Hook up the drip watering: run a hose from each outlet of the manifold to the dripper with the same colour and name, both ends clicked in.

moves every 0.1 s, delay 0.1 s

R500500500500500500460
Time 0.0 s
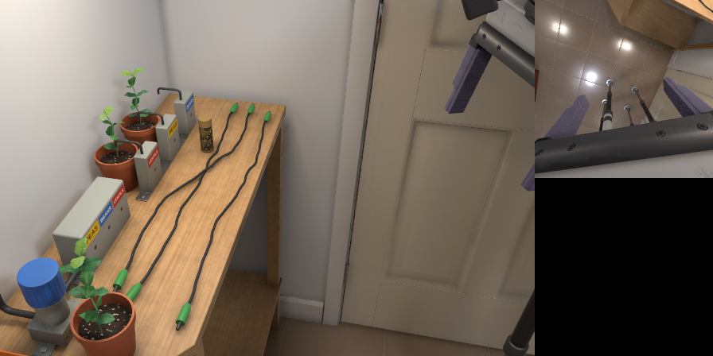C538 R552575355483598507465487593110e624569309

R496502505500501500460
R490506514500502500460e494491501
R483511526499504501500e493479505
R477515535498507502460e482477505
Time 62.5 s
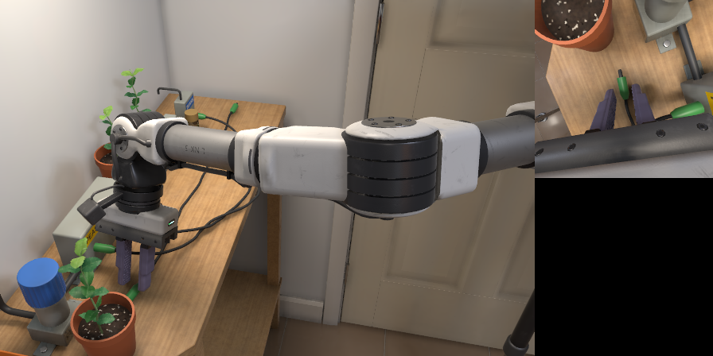C538 R446656381487594468406500535025e527580352

R499507498
R499504499
hold
hold
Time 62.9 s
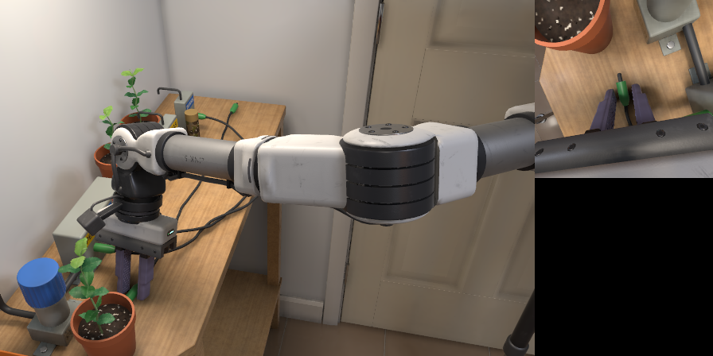C538 R445659379487594468406499535025e527582352

R500502500500500500476
hold
hold
hold
hold
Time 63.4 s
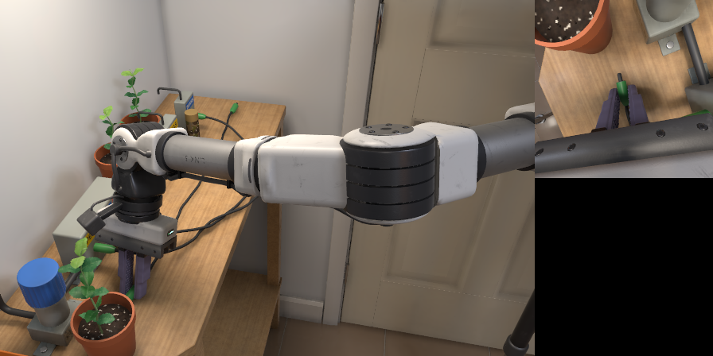C538 R445659380487594468406499535013e527582352

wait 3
R501493501499503499500
R503483503499508500500
R504476506500516500500
R505476508500523500500
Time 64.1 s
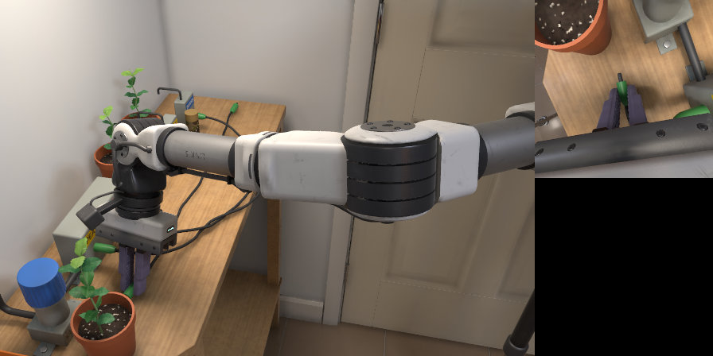C538 R446655380484593468409499542013e529578350

R505480509499528500500
R505482510499531501500
R506486511500532500500
R506487512500531500500
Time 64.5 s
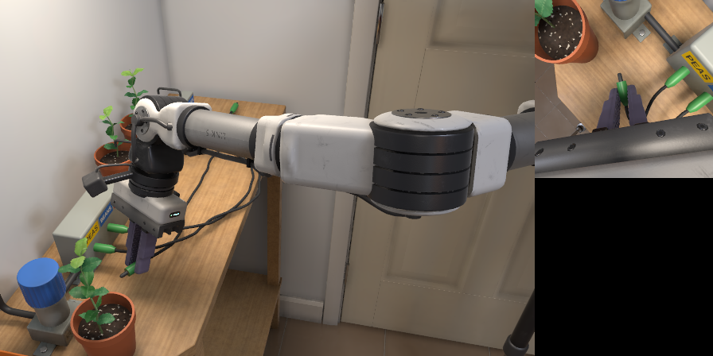C538 R448648384474593474429500571013e533573345

R506490513500531501500
R505491513500532501500
R505493513500532501500
R505494515500532501500
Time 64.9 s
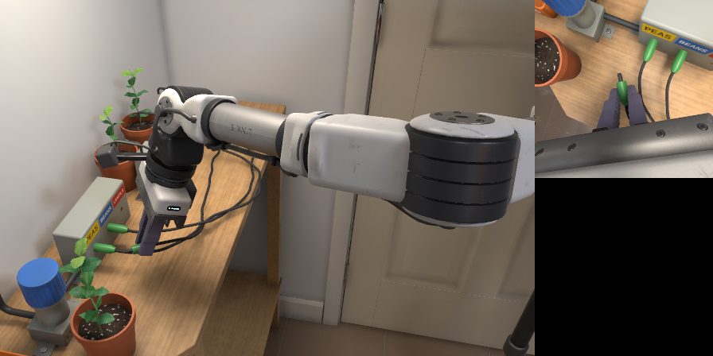C538 R450643389463592488468499595013e539571338

R505496518500532501500
R504498523500530501500
R500504536500521500500
R496510548500511500500
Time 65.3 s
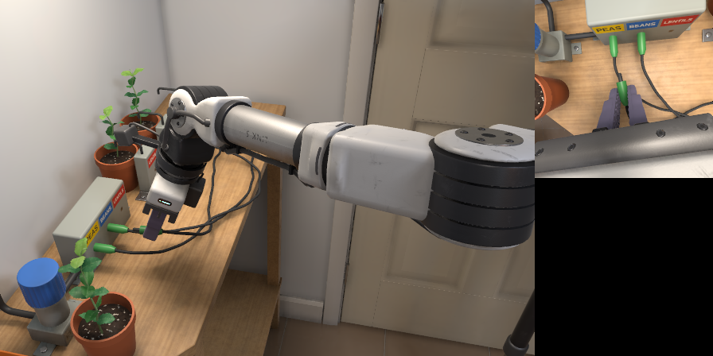C538 R452641396460591505512500599013e542573334

R490516547
R486520536
R486519521
R489516511
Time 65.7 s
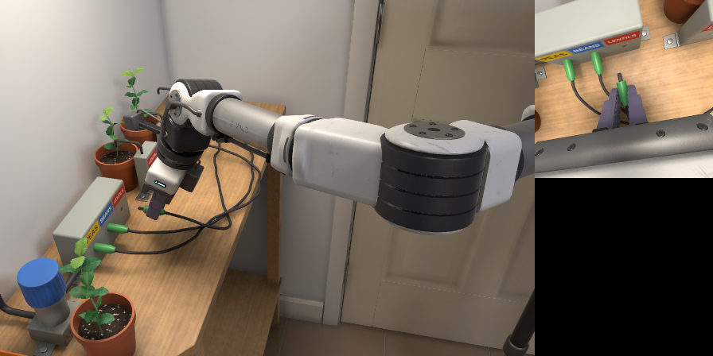C538 R448648415461592509521500598013e531578346

R494509504
R498503501
hold
hold
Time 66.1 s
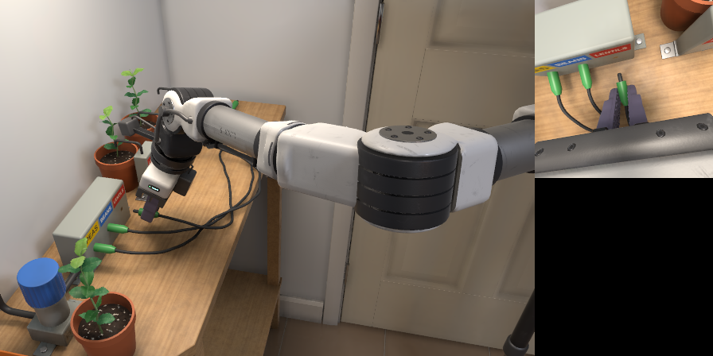C538 R446651417461591509521500598013e530580347

hold
hold
R498499501500500499500
R496499502500500497500
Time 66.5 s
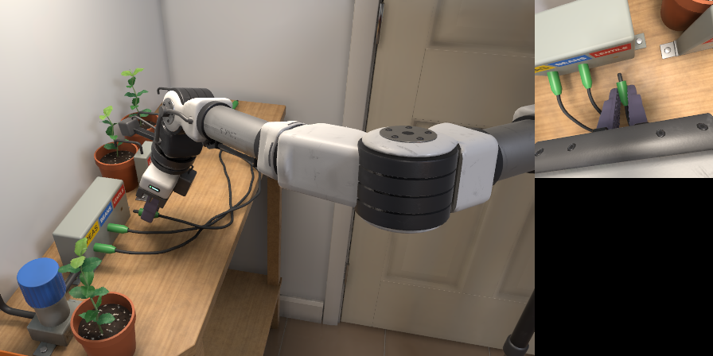C538 R446651416461591509521500598013e530580347

R495499502499500496500
R495500501499500497500
R495499501
R495500501500500499500
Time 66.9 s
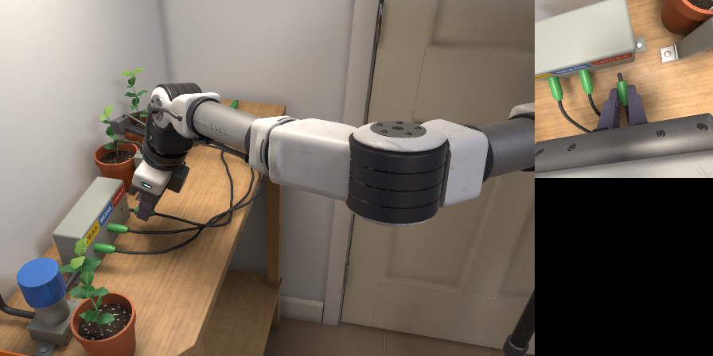C538 R444651417465593508521500598013e528580350

R495500501
R494500501
R494499501
R495500501
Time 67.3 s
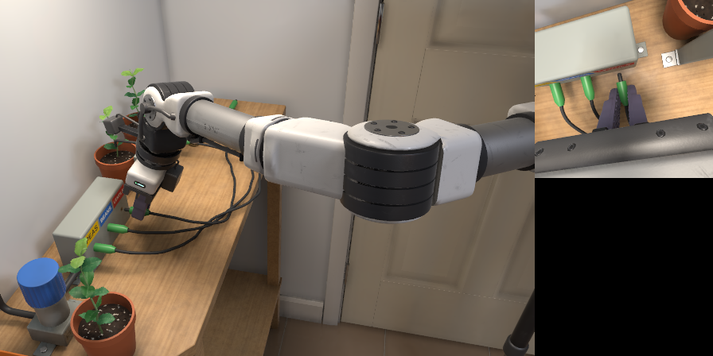C538 R441651418465593508521499598013e527581352

R495500501
R494500501
R494500501
R493500501
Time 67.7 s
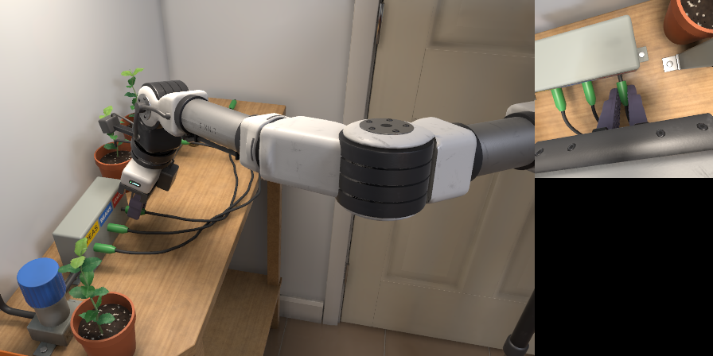C538 R440651418466594508521499598013e526582353

R492500501
R492500502
R491501502500500502500
R489501502
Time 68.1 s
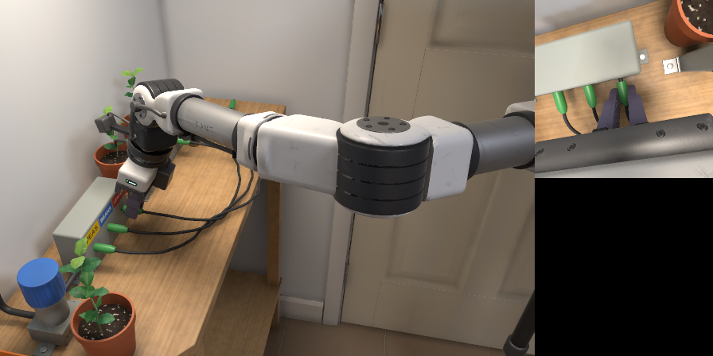C538 R439650418467594508521499598013e525582355

R487501502501500504500
R485501503
R484501503
R485501503501500504500
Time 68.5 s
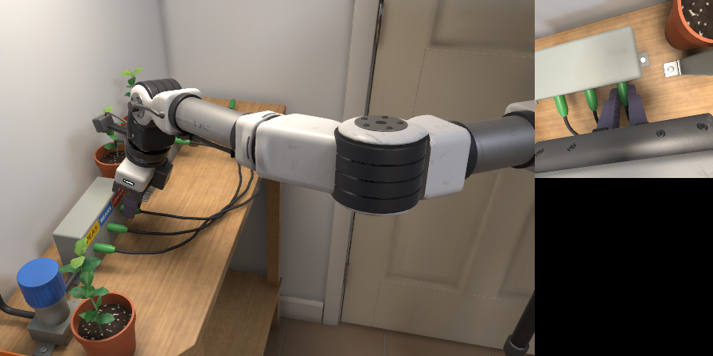C538 R437650418467594507521500598013e525582356

R485501503
R498503500500500500500
hold
hold
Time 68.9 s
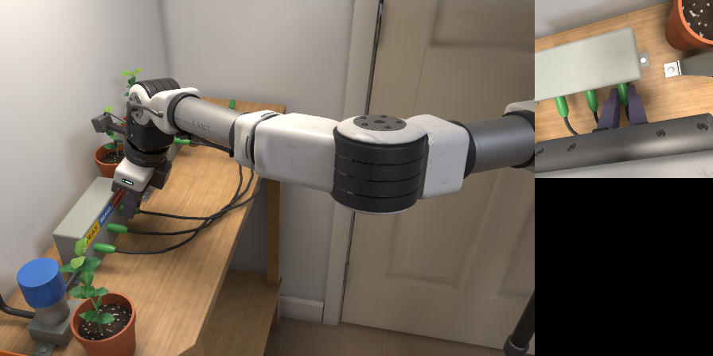C538 R437651418467594507521500598013e525582356

hold
hold
hold
R500503500
R502503500
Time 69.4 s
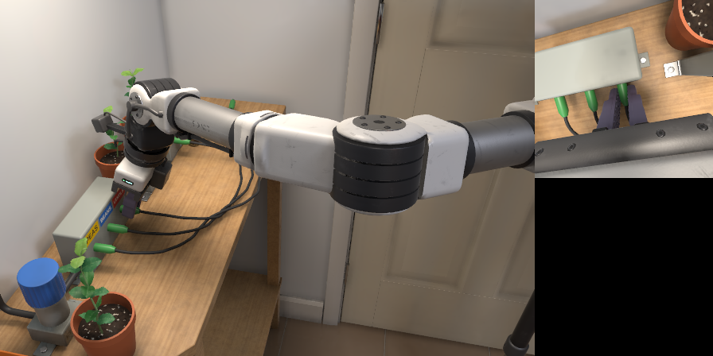C538 R437651418467594507521500598013e525582356

hold
R503502500
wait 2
R501502500
R500502500500500498512
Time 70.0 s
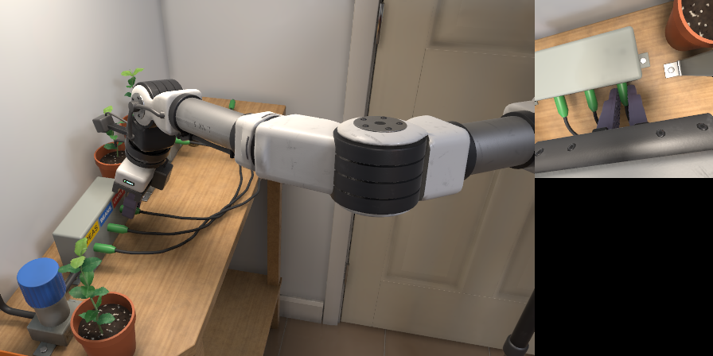C538 R437651418466594507521500598013e525582355

hold
hold
hold
R500502500
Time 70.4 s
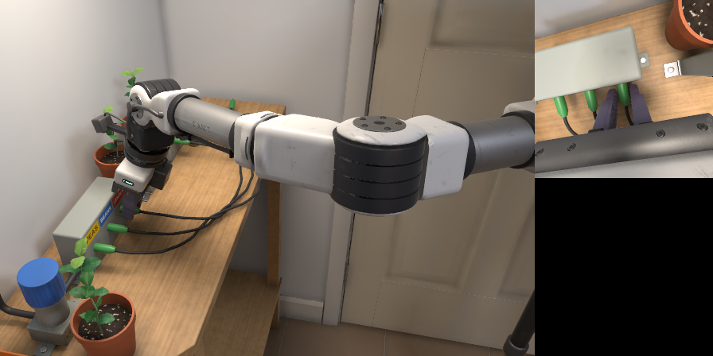C538 R437651418467594507521500598025e525582356

hold
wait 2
R506492503500501500500
R514484508500504500500
R524481519500511500500
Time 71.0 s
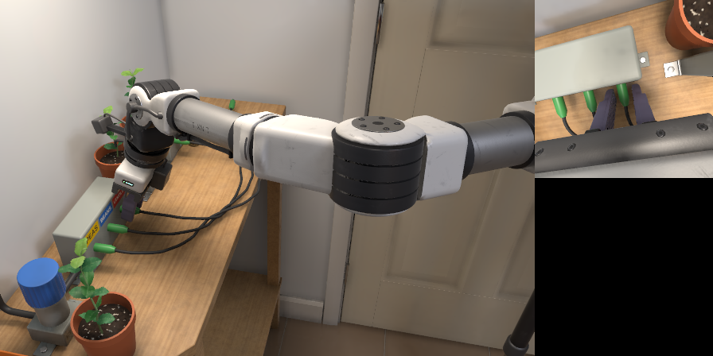C538 R438650419467594508521499598025e525582356

R532485532500519500500
R536490544500524500500
R536493550500525500500
R534495554501526500500
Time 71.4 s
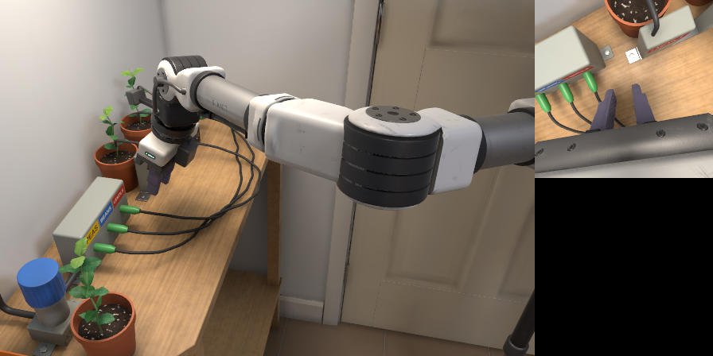C538 R450644430469594515543500590025e526578354

R532497556501526500500
R530499558500526500500
R527499559500525500500
R523500560501525500500
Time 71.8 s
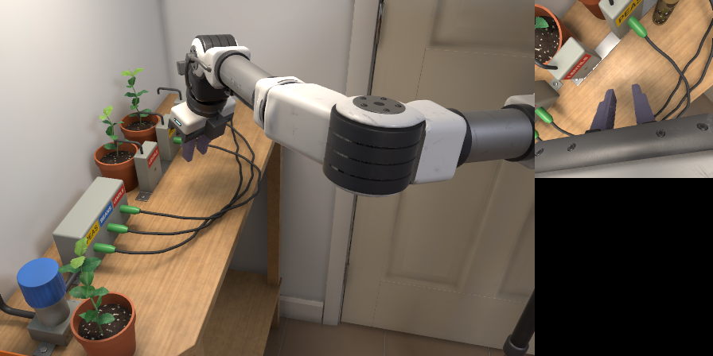C538 R464642453476594525573500569025e523579361

R521502561501525500500
R518503562501524500500
R515504562500524500500
R512505563500523500500
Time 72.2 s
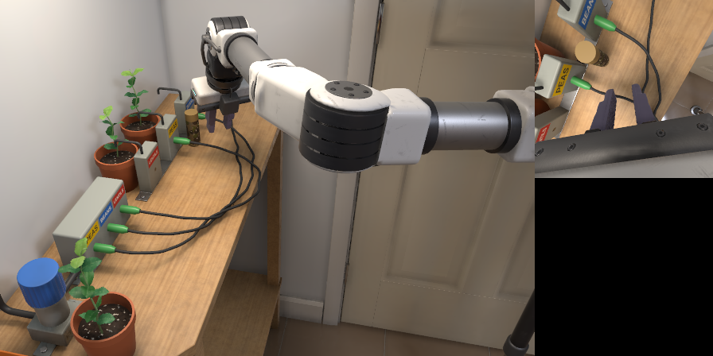C538 R473643478486594532592500539025e518582377

R509507563501522500500
R506509563501521500500
R502511561501520500500
R500512554500514500500
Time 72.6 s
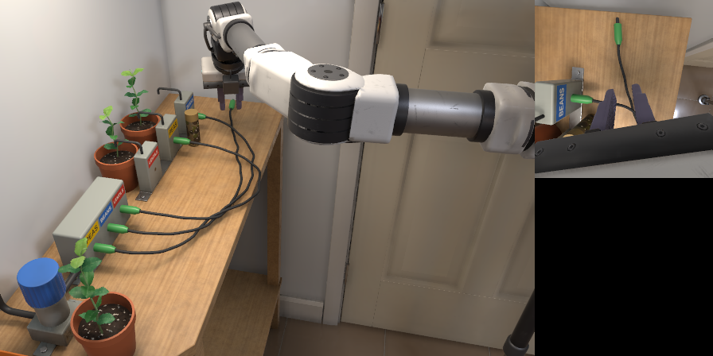C538 R477645504497593536600500508025e516588401

R498513543
R497513529500501501500
R497512518501500501500
R498508508
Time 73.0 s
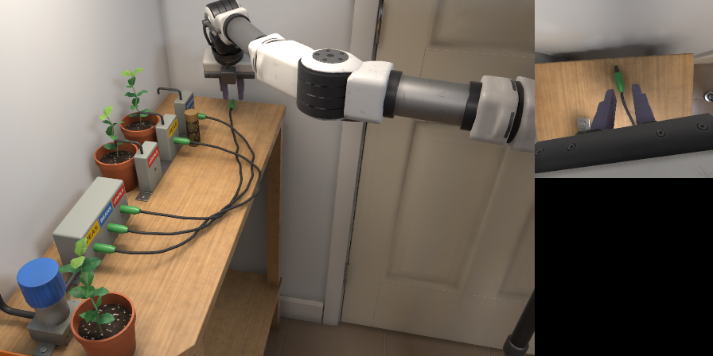C538 R477651523502593536600499495025e520593423

hold
hold
hold
R498505500
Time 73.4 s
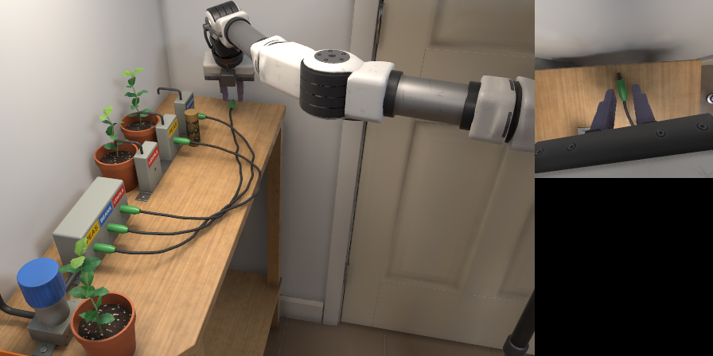C538 R476653525502593536600500495025e521595425

R497510500500499500500
R498514501501499500500
R499513502501499500500
R499510502
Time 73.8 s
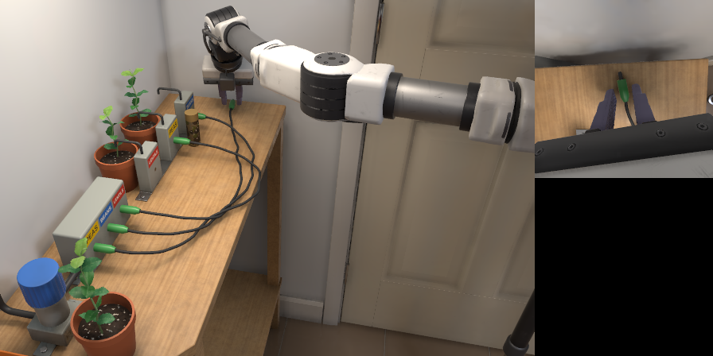C538 R475656525501593537600500496025e521596426

R499506502
R500503501
R501502501500500500475
hold
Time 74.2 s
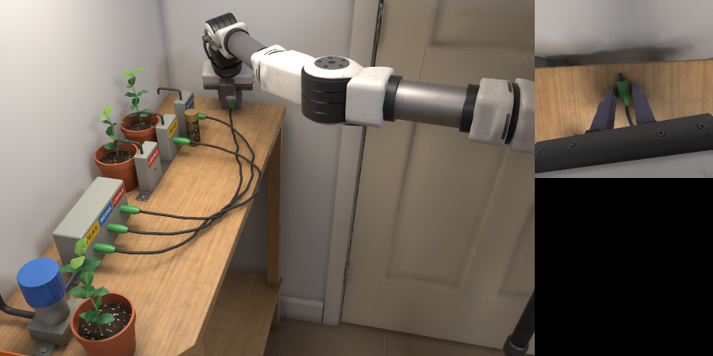C538 R475659525501593537600500497025e521598427

hold
hold
hold
hold
hold
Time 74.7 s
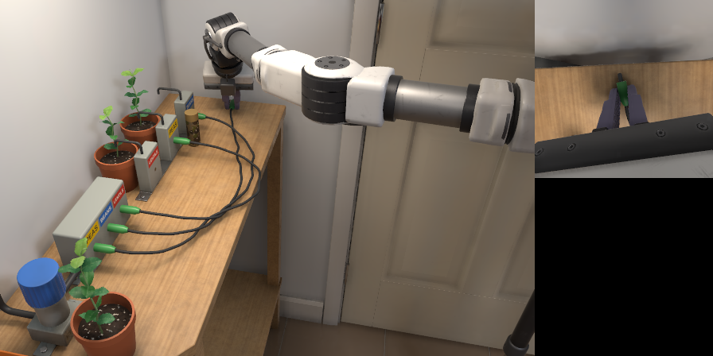C538 R475659525501593537600500497013e521598427

hold
R500491496500499500500
R502480490500497500500
R505469476501489501500
R509466463501481501500
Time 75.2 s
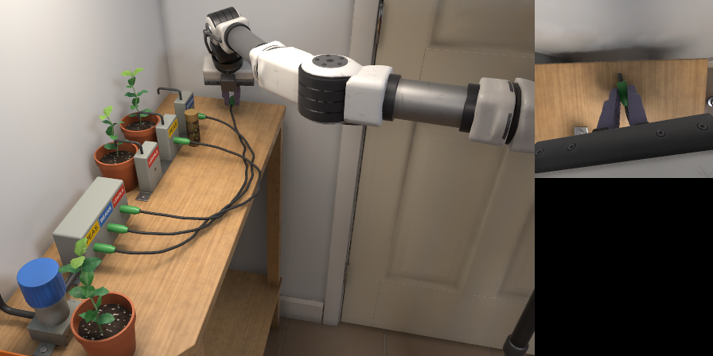C538 R476654523500593537600500500013e520596424

R510470449501473500500
R509477441501469499500
R505485437501467500500
R501489436500467500500
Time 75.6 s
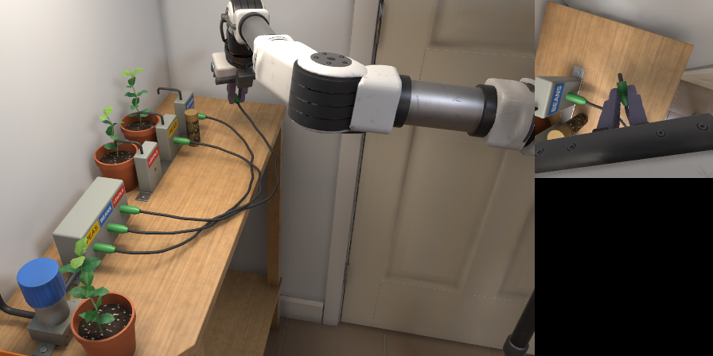C538 R480642502485592536593500537013e516584398

R495495436500466500500
R489498437500466500500
R483502438500466501500
R478505439500467501500
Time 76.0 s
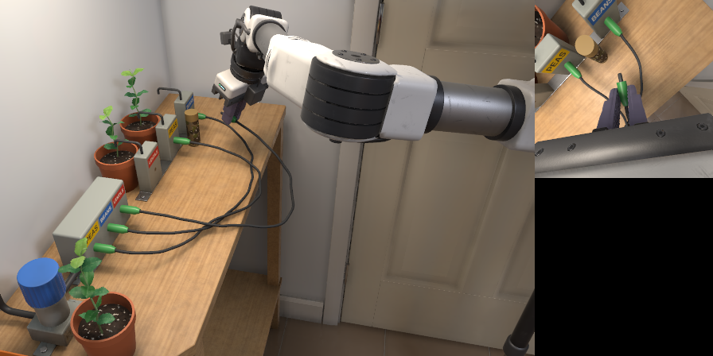C538 R477640476470592526565500576013e519574377

R471509441500468501500
R466513445500471501500
R465515456500479501500
R469516468500488500500
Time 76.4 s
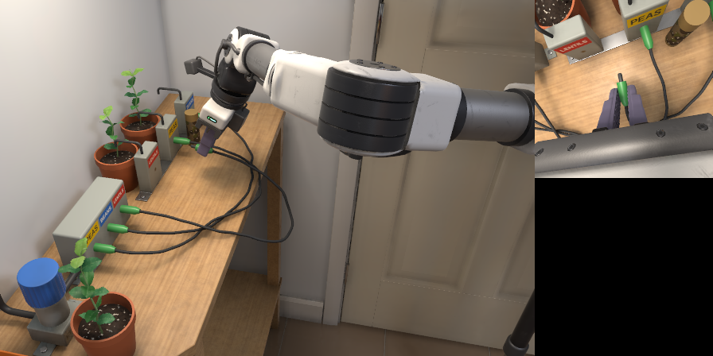C538 R465645453461591511528500596013e523571366

R477515482500495500500
R484513490
R491508497
hold
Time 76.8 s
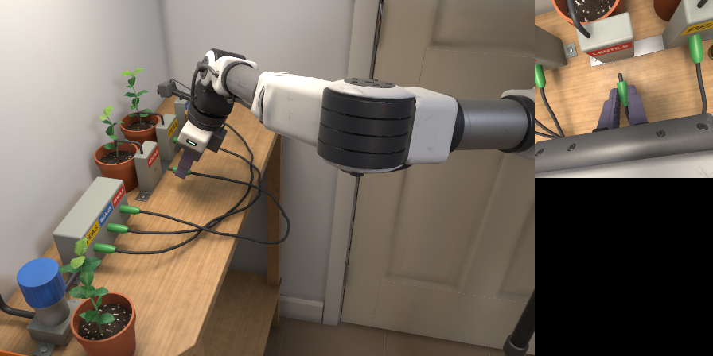C538 R455651446461592508521500598013e522576364

hold
hold
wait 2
R498500500500500499500
R496500501500500498500
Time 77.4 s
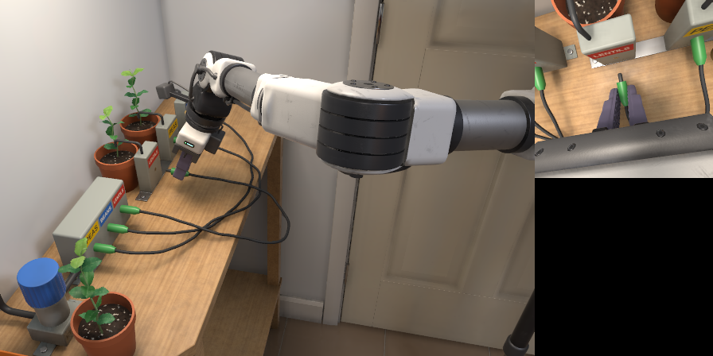C538 R455651446461592508521500598013e522576365

R495500501
R495499501499500499500
R495499501499500499500
R494500502
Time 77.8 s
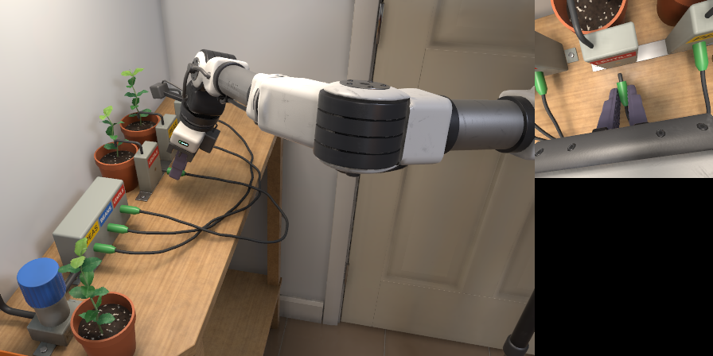C538 R453651446462592508521500598013e521577366

R494501501
R494500501
R494500501
R494500502
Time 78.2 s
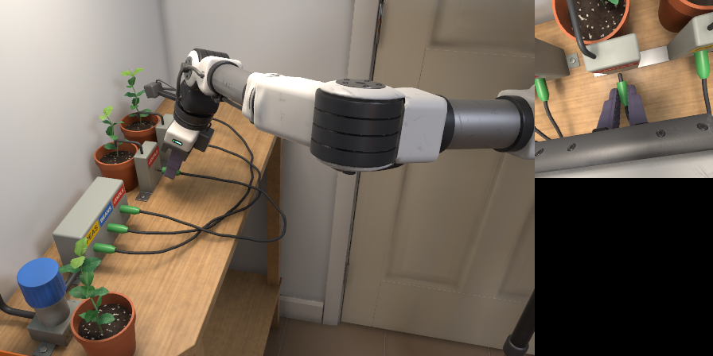C538 R451651446463593507521501598013e521577368

R494500502
R494500501
R493500501
R492500501
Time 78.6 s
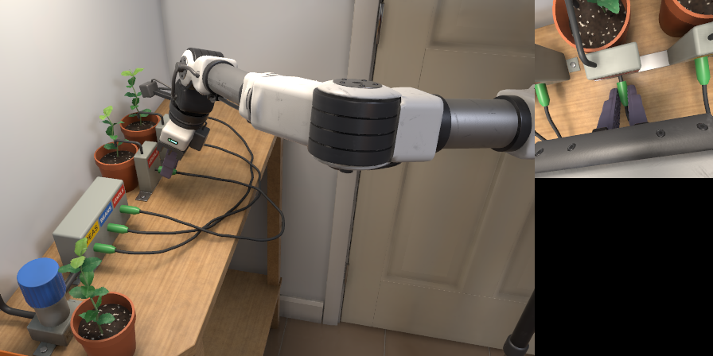C538 R449651447464593507521500598013e520578370

R491499502
R490500502501500502500
R488500502501500503500
R487500503501500504500
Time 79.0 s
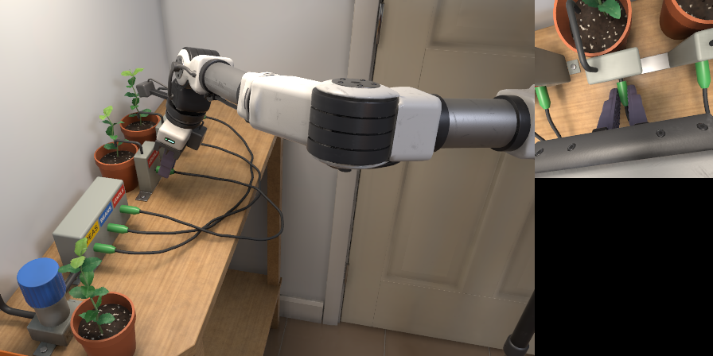C538 R448651447464593507521500598013e520579371

R485500503501500504500
R486500503
hold
hold
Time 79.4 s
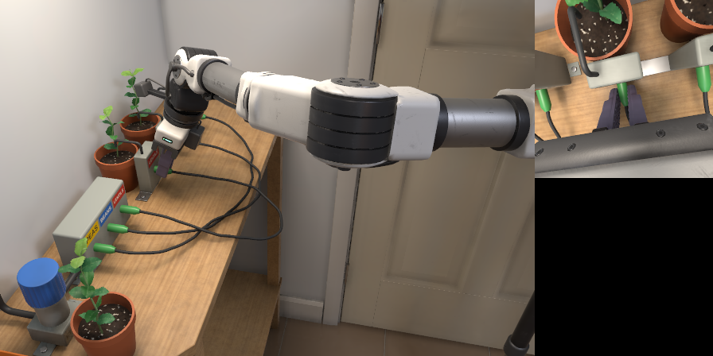C538 R447651447465593507520501598013e519579372

R487500502
R489500502
R492500501
R494500501501500504500
R496500501501500503500
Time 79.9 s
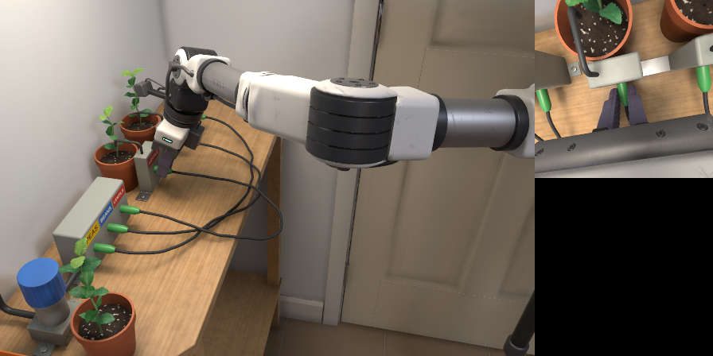C538 R447651447464593507520501598013e519579371

R498500500501500502500
R500499500
R503499499500500501500
hold
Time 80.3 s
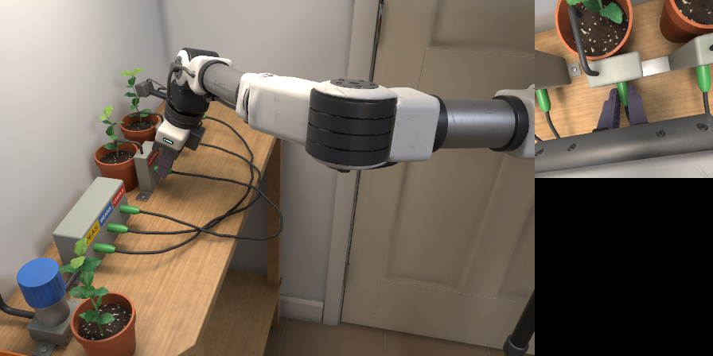C538 R447651447463593508520500598013e520579371

hold
R502499500
R500499500500500499512
hold
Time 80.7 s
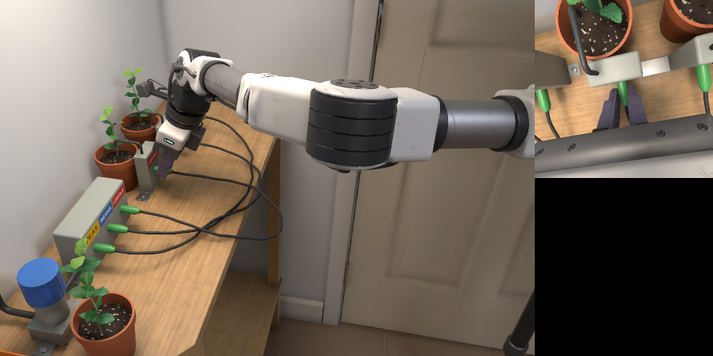C538 R447651447462592508520500598013e520579370

hold
hold
R501499500
R504492499
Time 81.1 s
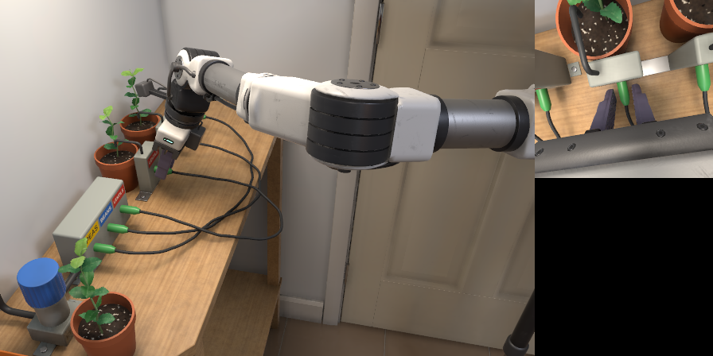C538 R447651447463593508520500598025e520579370

R507482498
R512471497
R516464495500500500540
R520458494500500499540
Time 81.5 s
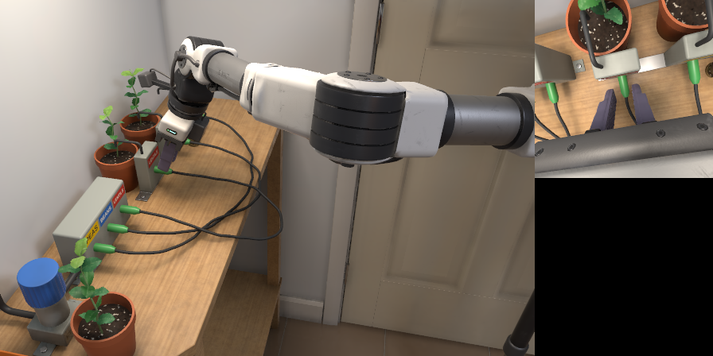C538 R450644447463593508521500598025e521575368

R522455493500500498540
R524455493500500498540
R526457492499500499540e512484484
R529458490499500499528e511492482
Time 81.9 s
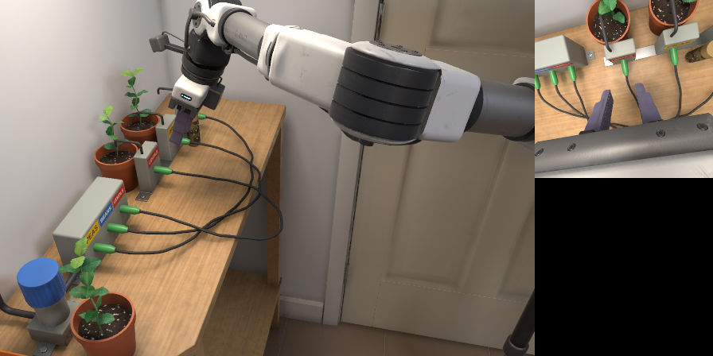C538 R459626444464593508521500598042e526564362

R531462490500500498500e510498481
R530469490e508502483
R526478491e508500485
R521488492500500499500e507497490
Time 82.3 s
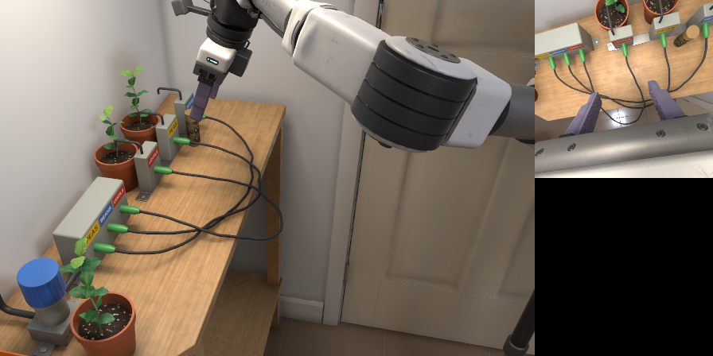C538 R471610440465594507521500598070e531562355

R516494494
R509498497500500499500
hold
hold
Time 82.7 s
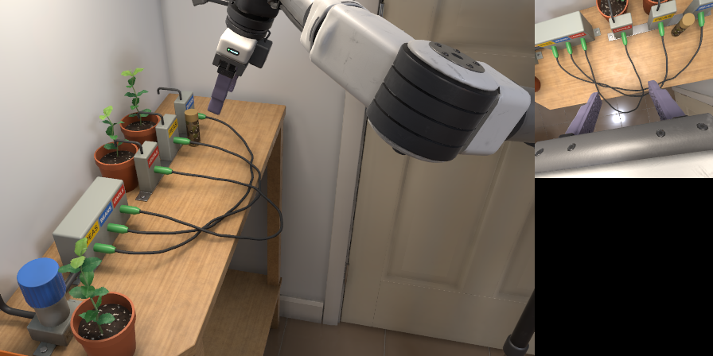C538 R478607437466594507521500598070e533561351

hold
hold
hold
hold
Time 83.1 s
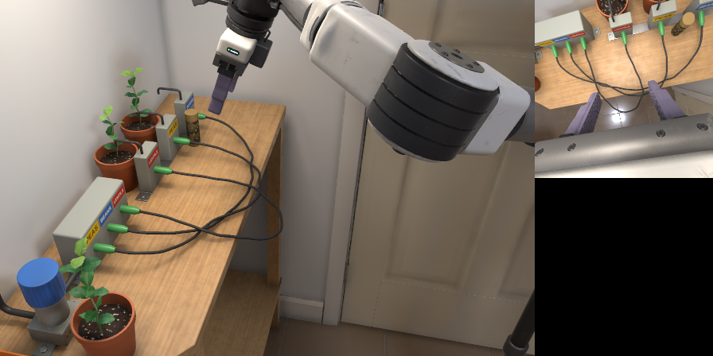C538 R478607437467594507521500598070e533561351

hold
hold
hold
hold
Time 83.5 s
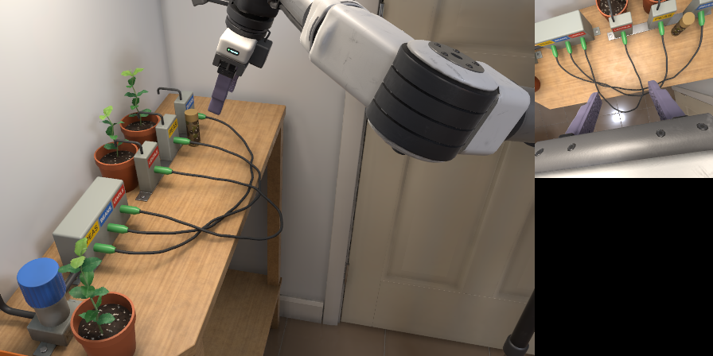C538 R478607437467594507521500598070e533561351

done
